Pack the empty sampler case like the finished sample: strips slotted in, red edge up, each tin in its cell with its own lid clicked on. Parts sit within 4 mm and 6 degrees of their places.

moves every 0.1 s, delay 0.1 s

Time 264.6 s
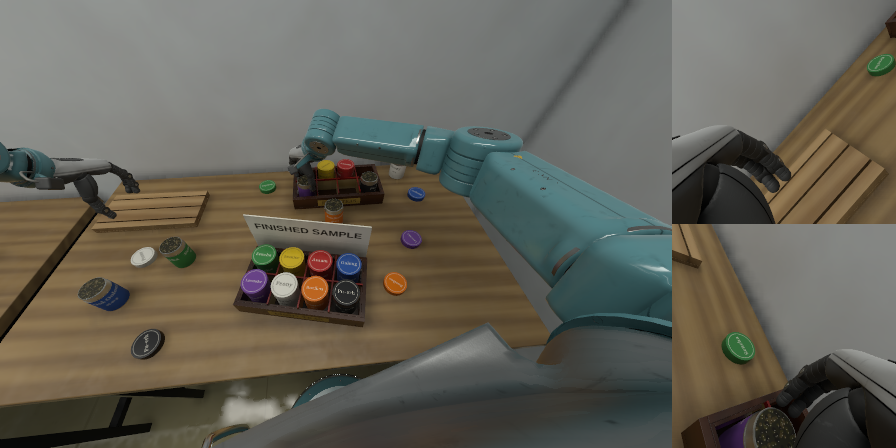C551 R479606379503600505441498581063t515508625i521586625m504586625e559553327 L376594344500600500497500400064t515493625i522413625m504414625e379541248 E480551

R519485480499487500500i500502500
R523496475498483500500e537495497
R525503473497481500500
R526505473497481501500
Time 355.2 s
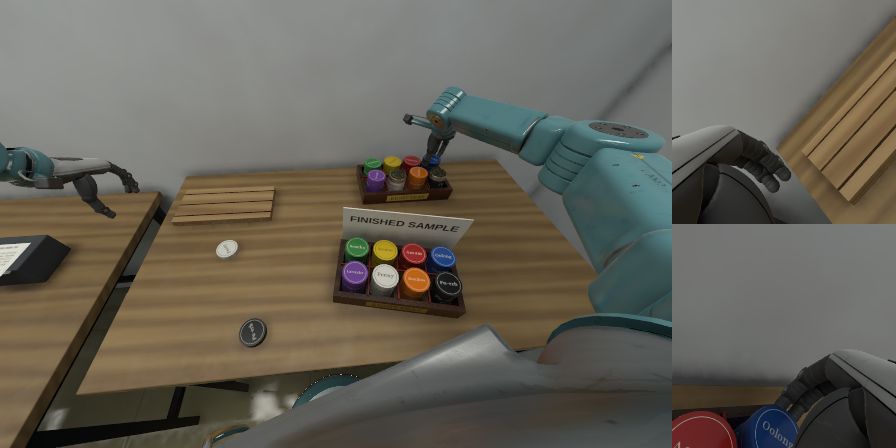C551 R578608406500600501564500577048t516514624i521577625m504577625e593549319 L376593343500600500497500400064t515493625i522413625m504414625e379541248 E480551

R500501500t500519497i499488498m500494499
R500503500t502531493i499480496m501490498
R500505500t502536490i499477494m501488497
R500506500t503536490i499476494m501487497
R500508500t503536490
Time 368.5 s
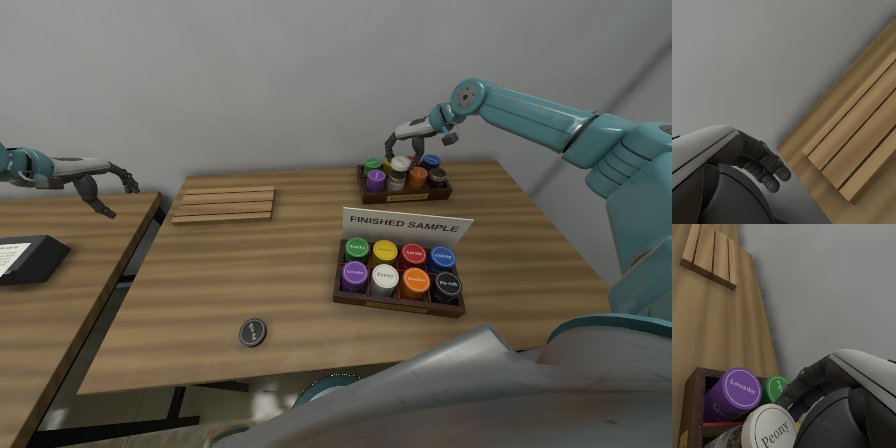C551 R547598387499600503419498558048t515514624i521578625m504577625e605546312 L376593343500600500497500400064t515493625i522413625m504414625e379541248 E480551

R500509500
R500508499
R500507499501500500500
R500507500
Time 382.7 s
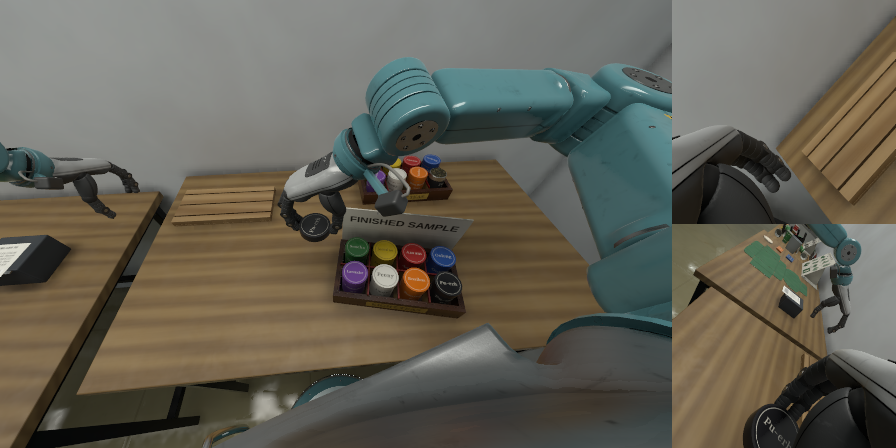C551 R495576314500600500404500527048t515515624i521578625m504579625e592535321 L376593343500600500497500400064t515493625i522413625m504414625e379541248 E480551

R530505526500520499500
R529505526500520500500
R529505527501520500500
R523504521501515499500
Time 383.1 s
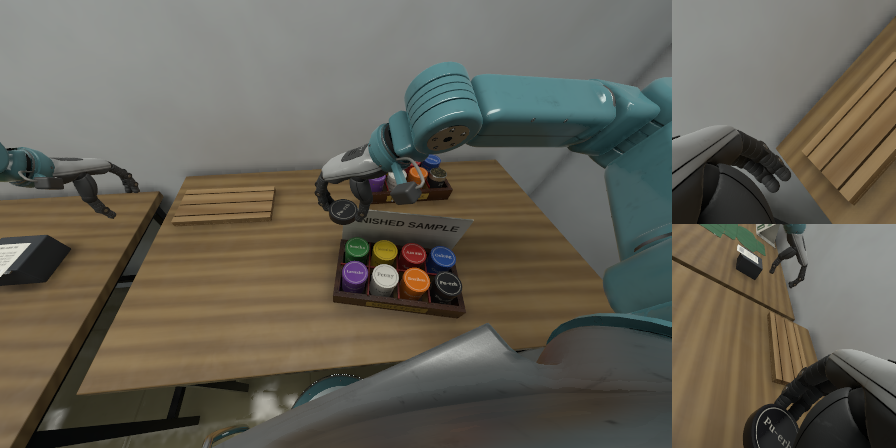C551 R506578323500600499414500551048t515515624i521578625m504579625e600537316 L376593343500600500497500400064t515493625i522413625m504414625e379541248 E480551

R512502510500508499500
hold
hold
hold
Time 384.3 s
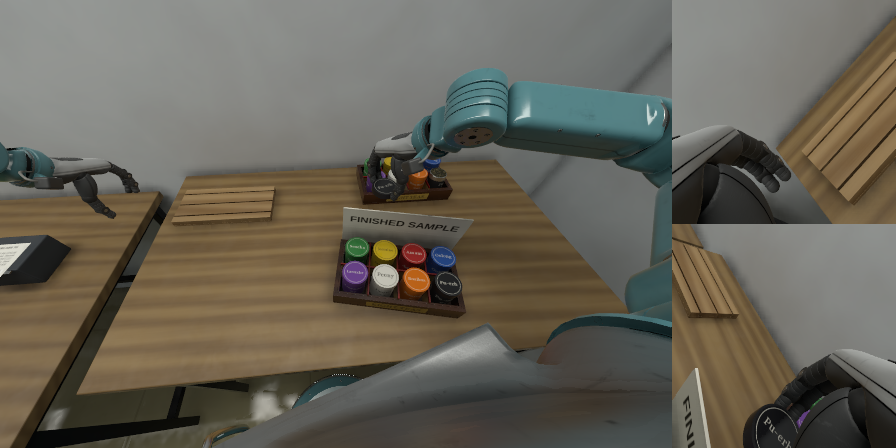C551 R529582344500600500452500588048t515515624i521578625m504579625e612538306 L376593343500600500497500400064t515493625i522413625m504414625e379541248 E480551

R529505526501520499500
R529506526500520499500
R529505526500520500500
R529505526501520500500
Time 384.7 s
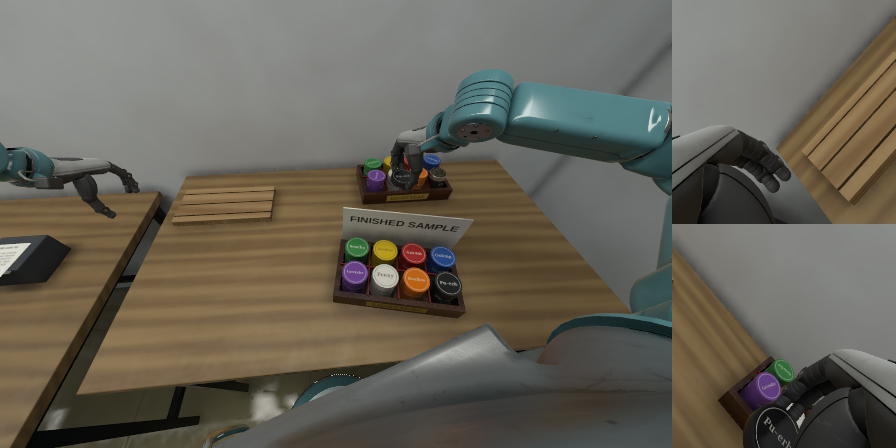C551 R541584355500600500480500598048t515515624i521578625m504579625e615539303 L376593343500600500497500400064t515493625i522413625m504414625e379541248 E480551

R529505526501520499500
R529505526501520499500
R529505527501520500500e496498504
R529505526500519500500
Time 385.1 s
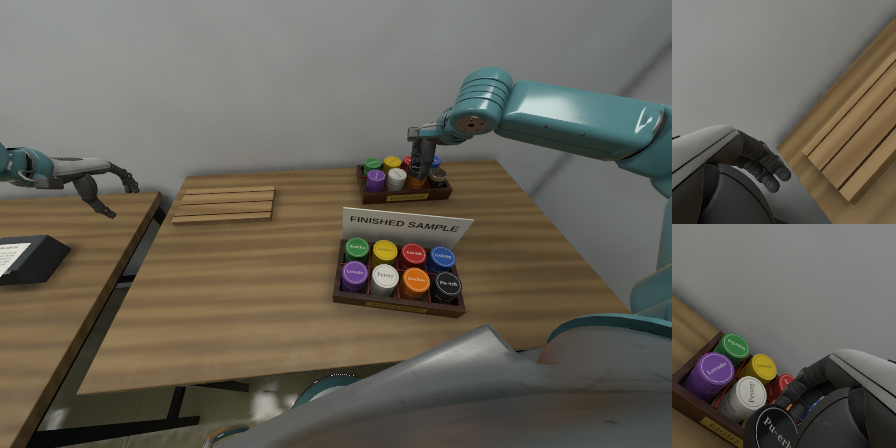C551 R553586366501600501509499600048t515515624i521578625m504579625e615540303 L376593343500600500497500400064t515493625i522413625m504414625e379541248 E480551

R529505526500519500500
R529506526500520499500
R529506526501520499500
R529505526501520500500
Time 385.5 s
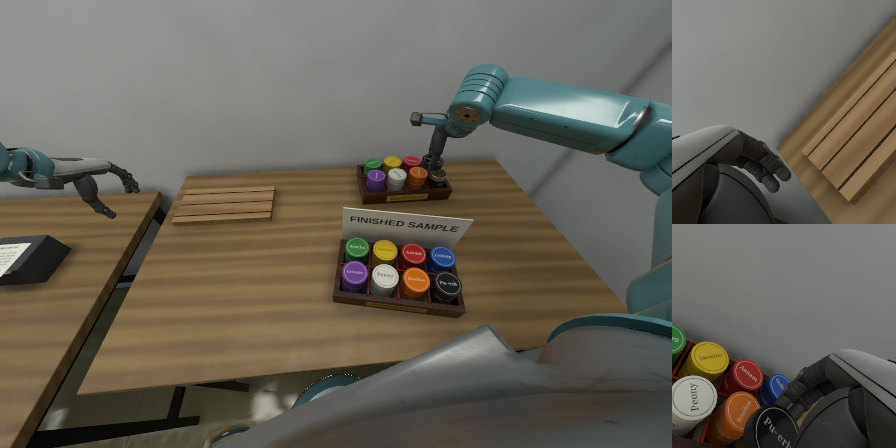C551 R567589379501600500540500592048t515515624i521578625m504579625e611540307 L376594344500600500497500400064t515493625i522413625m504414625e379541248 E480551

R527507523501520500500
R522511520501518499500
R515516514501511499500
R509519508
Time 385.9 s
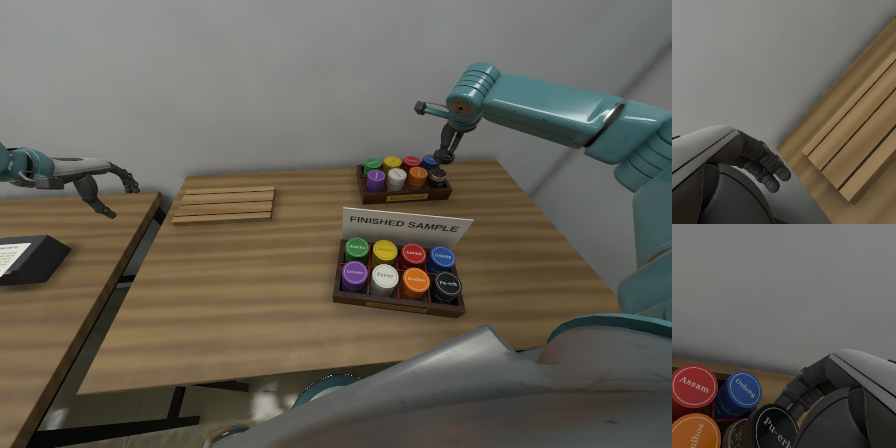C551 R577592387501600500561499579048t515515624i521578625m504579625e608541310 L376593344500600500497500400064t515493625i522413625m504414625e379541248 E480551

R504513503
R501505501
hold
hold
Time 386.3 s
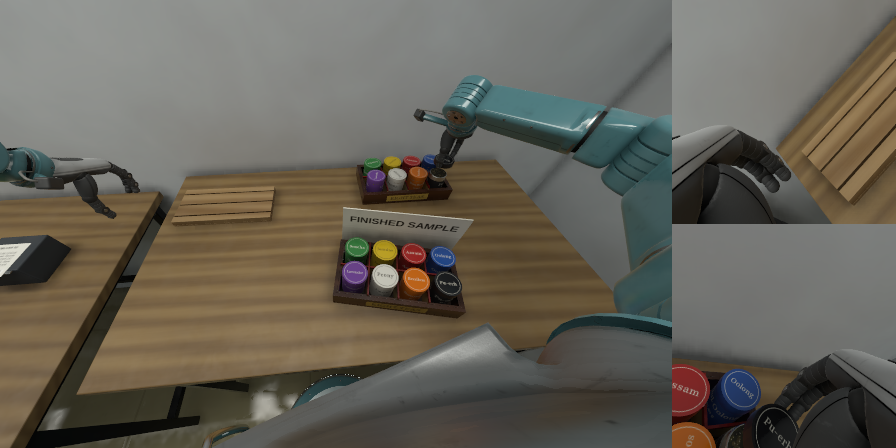C551 R579597389501600501564498577048t515515624i521578625m504579625e607543311 L376593344500600500497500400064t515493625i522413625m504414625e379541248 E480551

R500504499
R500507500
R500509500499500500500
R499509500
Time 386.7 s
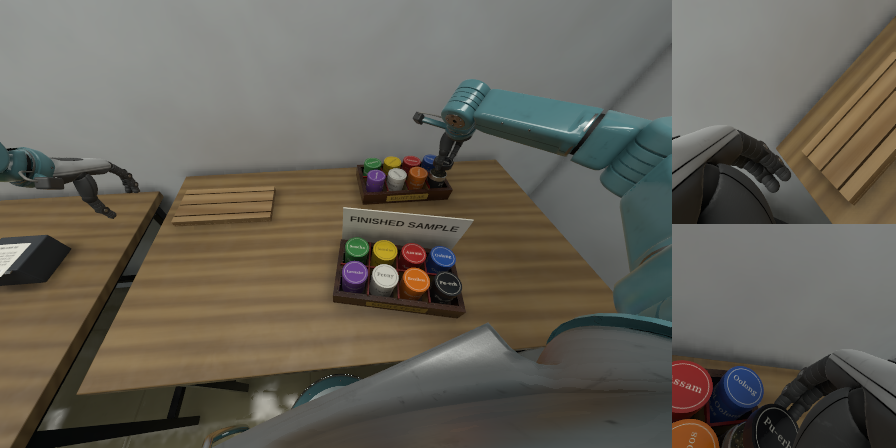C551 R579599389501600501564499577048t515515624i521578625m504579625e607544311 L376593344500600500497500400064t515493625i522413625m504414625e379541248 E480551

R499508500
R500508501
R500507501e499498501
R500507500
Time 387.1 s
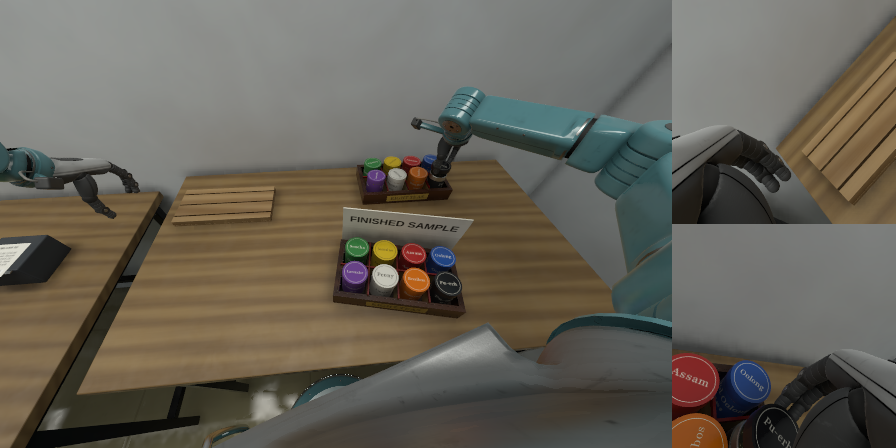C551 R579603389501600500564499577048t515515624i521578625m504579625e606544311 L376593344500600500497500400064t515493625i522413625m504414625e379541248 E480551

R500506500
R500507499
R500507500
R500507500
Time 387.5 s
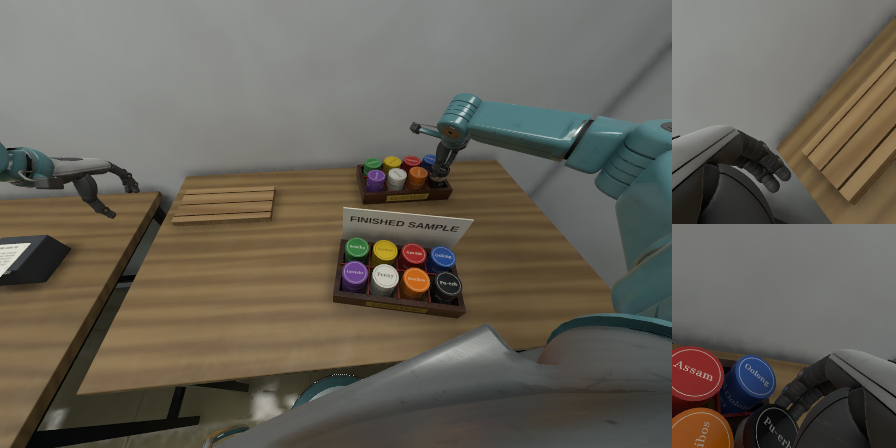C551 R579606389501600500564499577048t515515624i521578625m504579625e606545311 L376593343500600500497500400064t515493625i522413625m504414625e379541248 E480551

R500507500
R500506500
R500504500
hold
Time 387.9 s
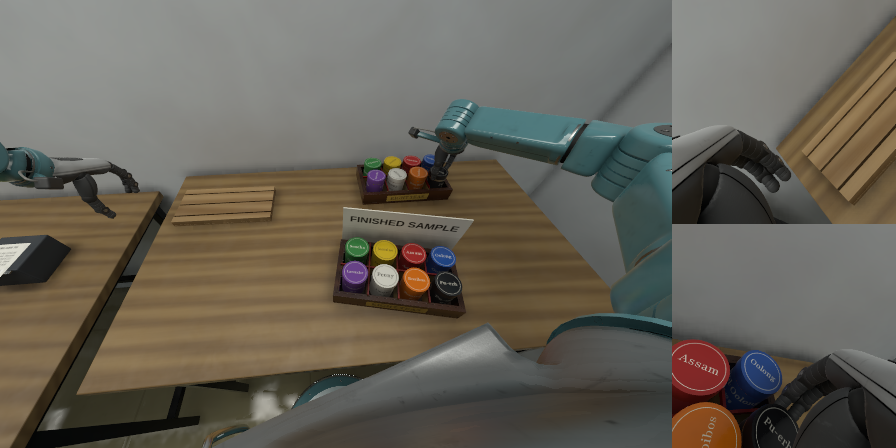C551 R579608389501600500564499577048t515515624i521578625m504579625e605546312 L376593343500600500497500400064t515493625i522413625m504414625e379541248 E480551

hold
R500501500t500512498i499491499m501496499
R500503500t501523495i499484497m501492498
R500505500t503535490i499476494m500488497
R500506500t503535490m500488497
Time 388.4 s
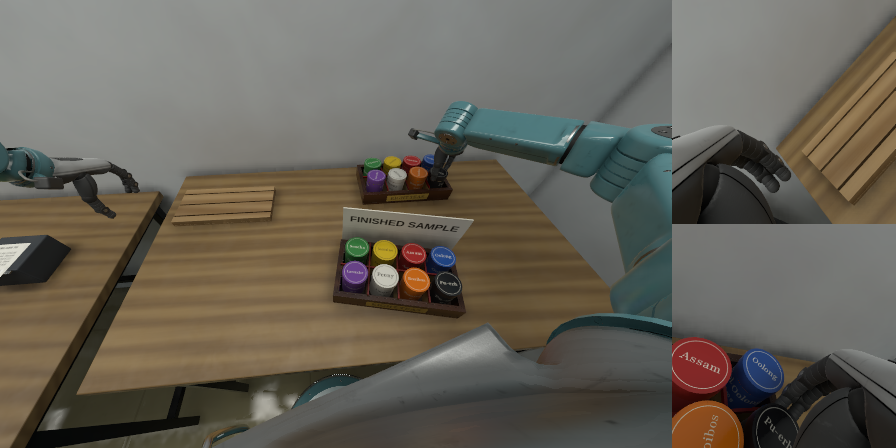C551 R579609389501600500564499577047t515516624i521578625m505578625e605546312 L376593343500600500497500400064t515493625i522413625m504414625e379541248 E480551

R500508500t503536490i499475494m500487497
R500510500
R500513499m501488497
R500515499
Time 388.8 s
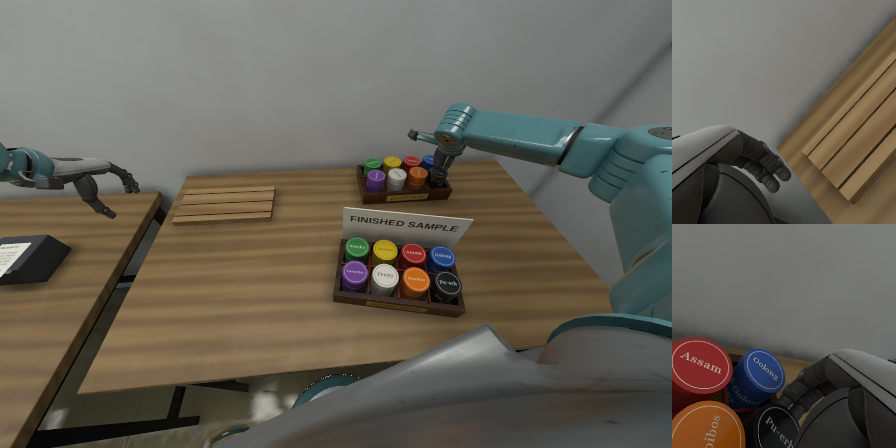C551 R579610390501600501564498577046t514516624i521577625m504577625e605547312 L376593344500600500497500400064t515493625i522413625m504414625e379541249 E480551

R500515499
R500513499
R500510499
R500506499
R500502499
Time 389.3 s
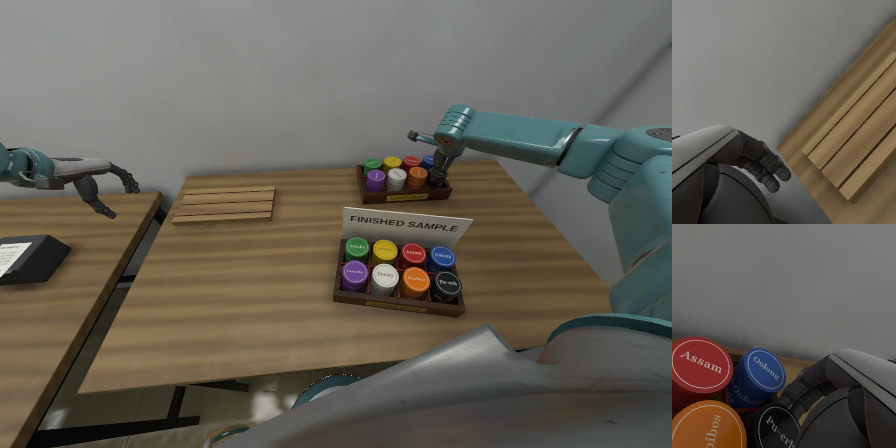C551 R579610390501600502564498577046t514516624i521577625m504577625e605547312 L376593344500600500497500400064t515493625i522413625m504414625e379541249 E480551

R500499499
R500495499
R500493499
R500494500
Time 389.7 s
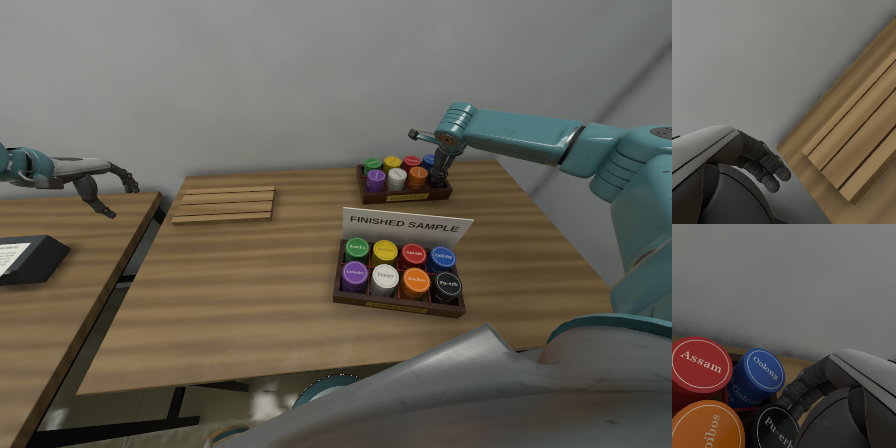C551 R579608389501600500564499577046t514516624i521577625m504577625e606546311 L376593343500600500497500400064t515493625i522413625m504414625e379541248 E480551

R500497500
hold
hold
R501501501
R502504501501500500500t503528493i500482496m500491498
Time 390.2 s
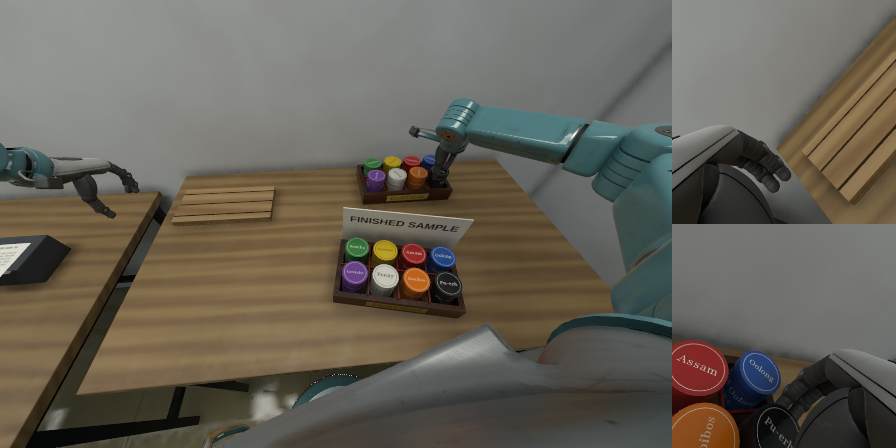C551 R579607389501600500564499577046t514516624i521577625m504577625e606546311 L376593343500600500497500400064t515493625i522413625m504414625e379541248 E480551

R501506501502500500500t501510499i500494500m500497500
R501506500t500499500i500501500m500501500
Rt500499500i499501500m500501500
Rt500499500i499502500m500502500
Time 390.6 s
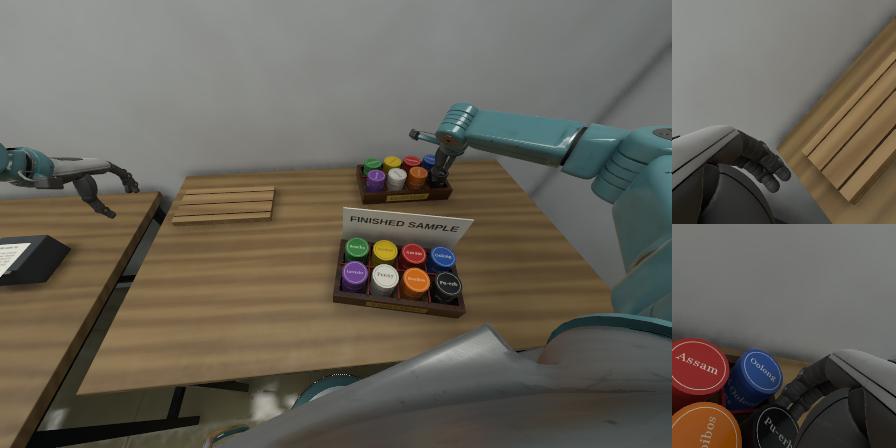C551 R579609390501600502564498577048t514515624i521578625m504578625e606547311 L376593343500600500497500400064t515493625i522413625m504414625e379541248 E480551

R500502500t500498500i500502500m500502500
Rt500494500i500505500m500506500
Rt501491500i500508500m500508500
Rt501494500i500505500m500505500
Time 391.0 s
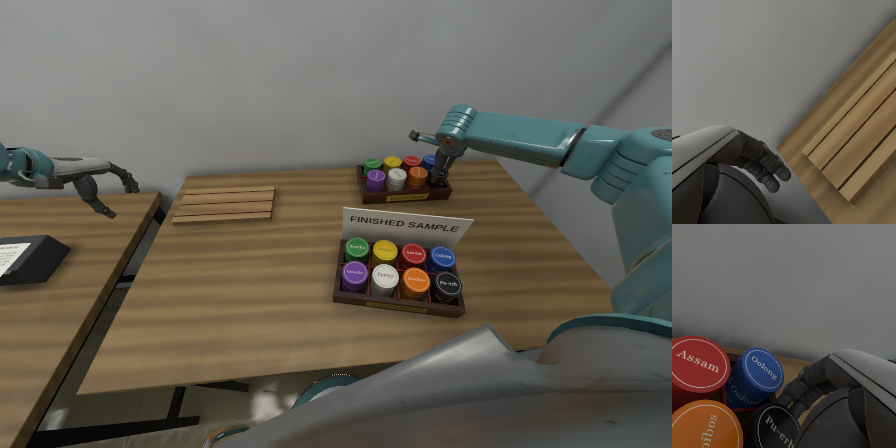C551 R579610389501600502564498577055t514512624i521582625m504582625e606547311 L376593343500600500497500400064t515493625i522413625m504414625e379541248 E480551

Rt501498500
Rt501501500
hold
R500495500
R500488500
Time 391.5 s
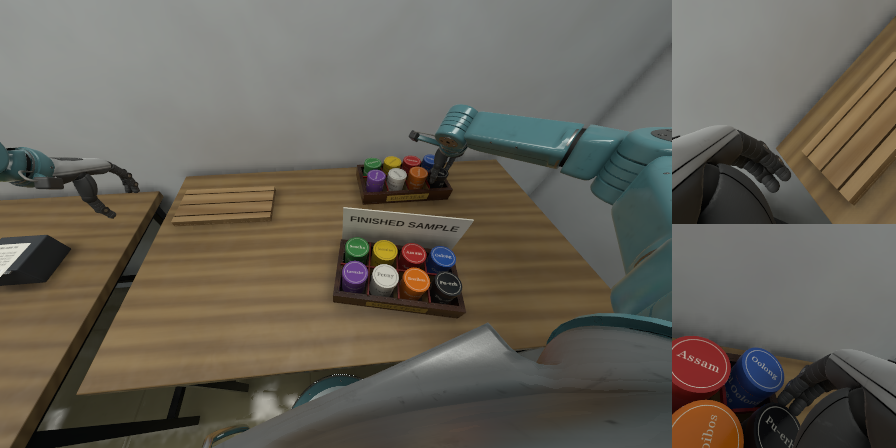C551 R579610389501600502564498577064t515507624i521587625m504587625e606547311 L376593343500600500497500400064t515493625i522413625m504414625e379541248 E480551

R500477500
R500468500
R501462500t500494500i500506500m500506500
R501462500499500500500t500489500i500511500m500511500e502485499
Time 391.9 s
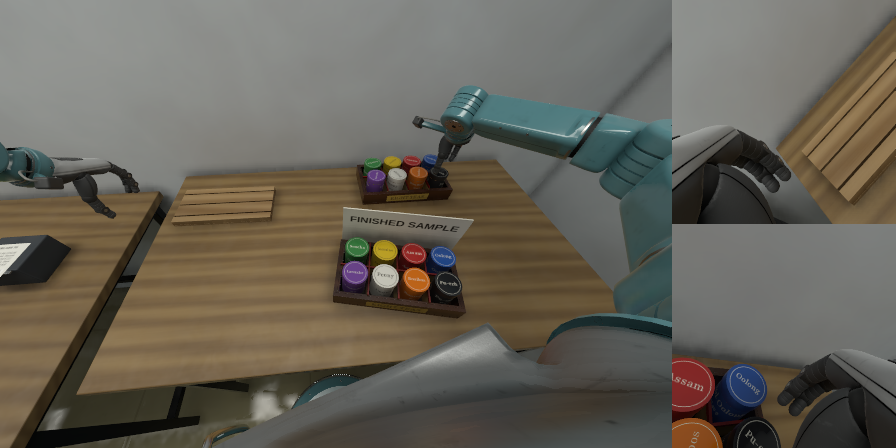C551 R579599390501600502564498577065t515507625i521587625m504587625e607544311 L376593343500600500497500400064t515493625i522413625m504414625e379541248 E480551

R500467500498500501500t500484499i500514500m500516500
R500476500498500501500t500486498i500511499m500514500
R500486500i500508499
R500494500
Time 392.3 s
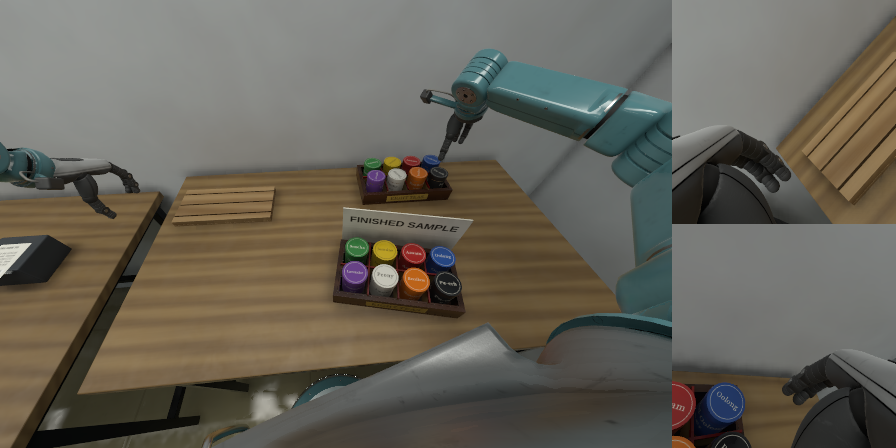C551 R580587390500600500564500577096t515489623i521604625m504605625e607539311 L376594344500600500497500400064t515493625i522413625m504414625e379541248 E480551

hold
hold
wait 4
R491507500t500511502i500494501m500495500
R482514500t500517502i500489501m500489500
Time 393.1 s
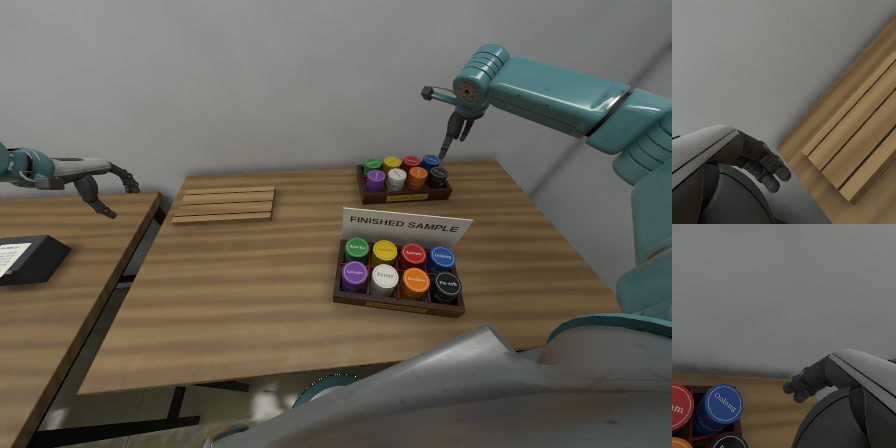C551 R580586390500600500564500577096t515488623i521604625m504606625e607539311 L376594344500600500497500400064t515493625i522413625m504414625e379541248 E480551

R472522499t500516501i500490500m500488500
R468526499t500510500i500494499m500488500
R471524498500501500500i500493499m500490500
R479517499t500502500i500497500m500495500
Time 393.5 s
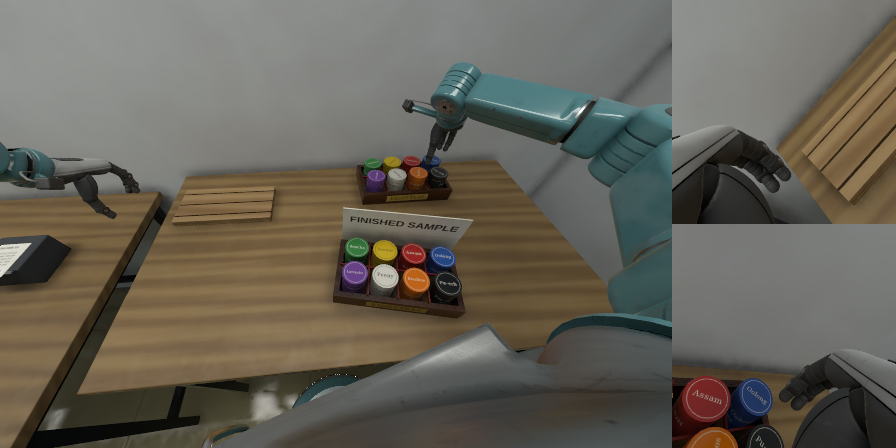C551 R568596389500600500564500577070t515506624i521591626m504591625e600543316 L376594344500600500497500400064t515493625i522413625m504414625e379541248 E480551

R490509499i500497500m500497500
R497503500t500504500i500501500m500499500
Rt500508500i500498500m500498500
Rt500500499i500501500m500499500
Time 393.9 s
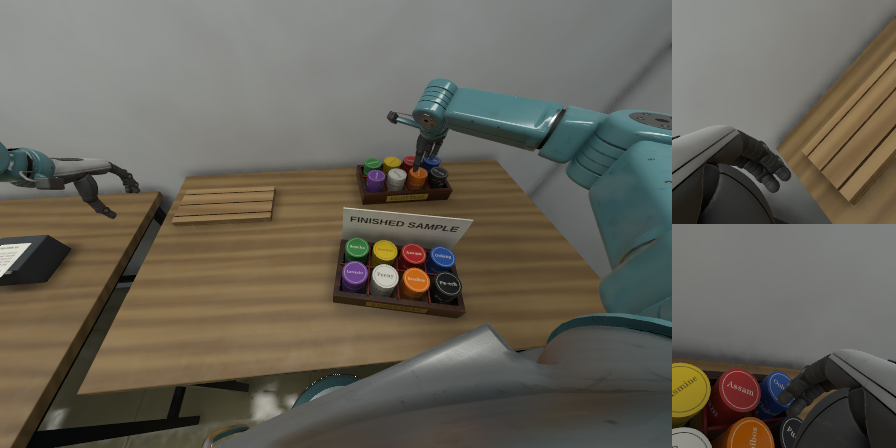C551 R564599389500600500564500576063t515509624i521588626m504587625e599544317 L376594344500600500497500400064t515493625i522413625m504414625e379541248 E480551

Rt500497500i500498500
R500502500
R500505500
R500509500
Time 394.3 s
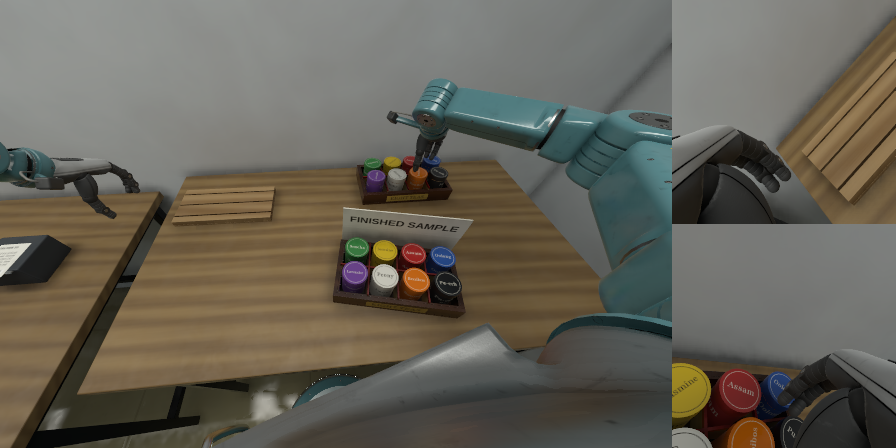C551 R564599389500600500564500576063t515508624i521586626m504586625e599545317 L376594344500600500497500400064t515493625i522413625m504414625e379541248 E480551

R500510500
R500510500
R500509500
R500509500e499500501
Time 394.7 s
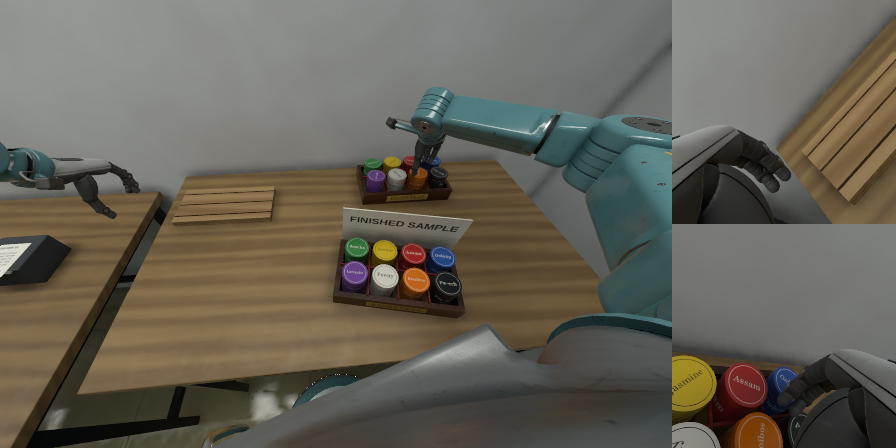C551 R564603389500600500564500576064t515507624i521586626m504586625e598546317 L376594344500600500497500400064t515493625i522413625m504414625e379541248 E480551

R499509500
R499509500t500505500i500496500m500495500
R500510500i500491500
R501508500i500496500m500495500
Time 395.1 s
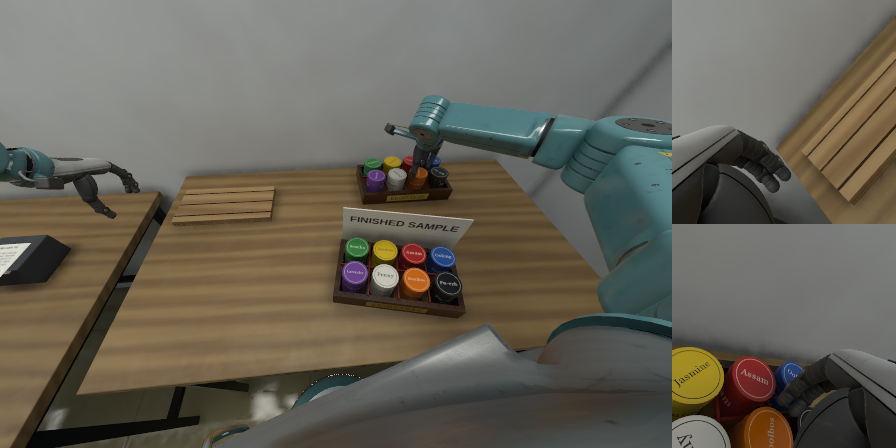C551 R564607389500600500564500576062t515508624i521585626m504585625e598546317 L376593343500600500497500400064t515493625i522413625m504414625e379541248 E480551

Rt500504500i501496500m500495500
Rt500504500i500501500m500495500
Rt500504500
Rt500503500i500497500m500499500
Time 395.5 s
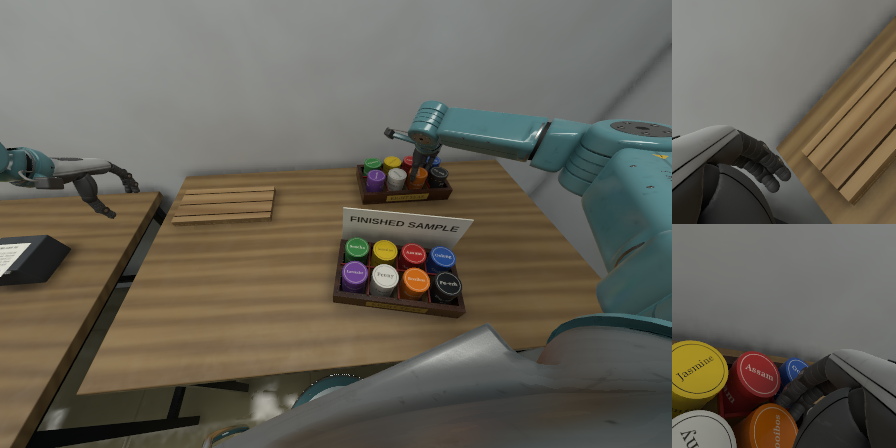C551 R564609389500600500564500577051t515513624i521580626m504578626e598547317 L376593344500600500497500400064t515493625i522413625m504414625e379541248 E480551

Rt500509499i500492499m500497499
R500499500t501515498i500488498m500495498
R499497499t501517497m500494498
R499496499i500489499m500494499
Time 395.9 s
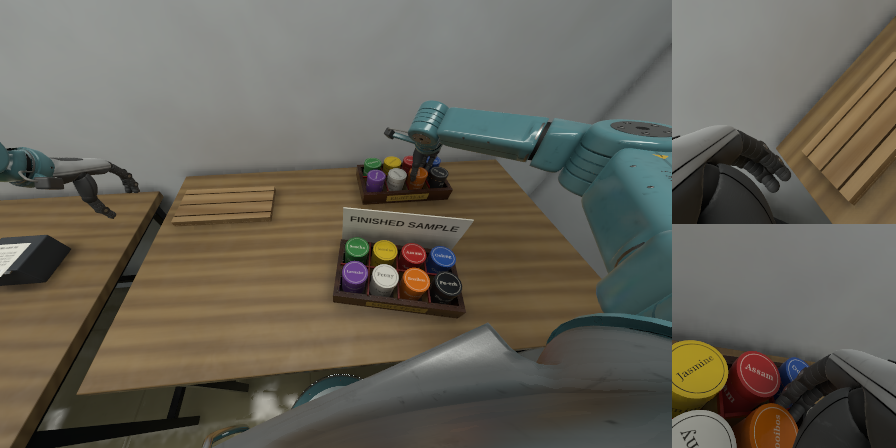C551 R564609389500600500564500576048t515515624i521578625m504578625e598547317 L376593343500600500497500400064t515493625i522413625m504414625e379541248 E480551

R500495499t501512498i500492499m500495499
R500496499t501511499m500496500
Rt500510499i499493499
hold
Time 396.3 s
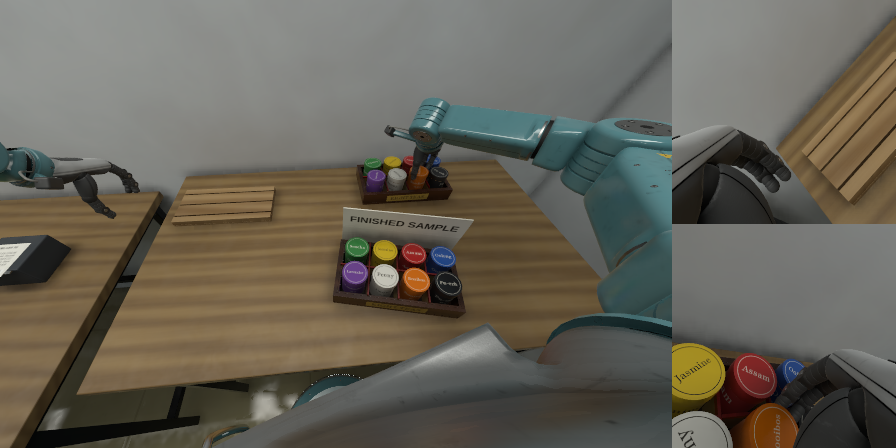C551 R564607388500600500564500576048t515515624i522578625m504577625e598547317 L376593343500600500497500400064t515493625i522413625m504414625e379541248 E480551

Rt500508499i499495499m500497499
hold
hold
R500501500499500500500t501510499
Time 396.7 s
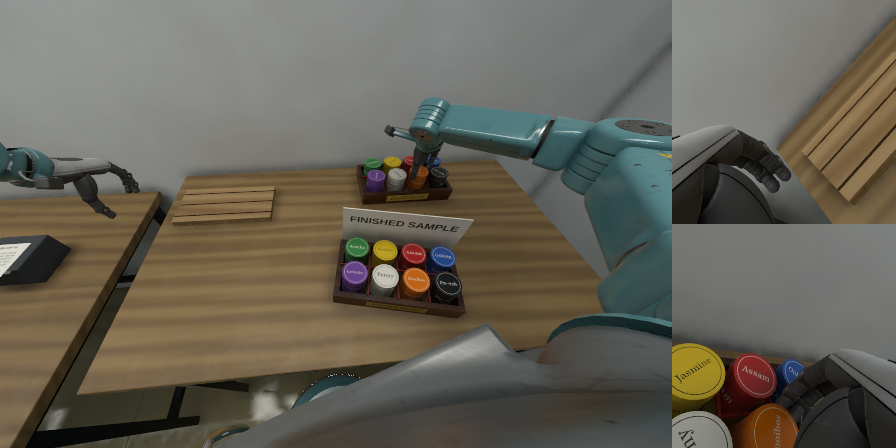C551 R564607388500600500564500576048t515514624i521578625m504577625e598547317 L376593343500600500497500400064t515493625i522413625m504414625e379541248 E480551

R500501500498500500500t501511499i500494500
R500502499498500500500i500493500
R500502499498500500500t500508500i500495500
R500504499t500503500i500498500m500499500
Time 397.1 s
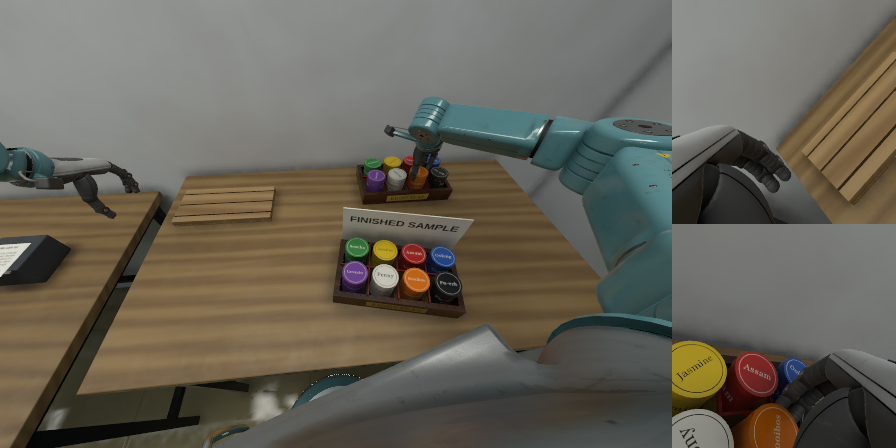C551 R564607388500600498564501577048t515514624i521578626m504577625e598547317 L376593343500600500497500400064t515493625i522413625m504414625e379541248 E480551

R500505500t500499500i500500499m500501500
Rt500499500i500501500
Rt500498500i500502500m500502500
Rt500498500i500503500m500503500
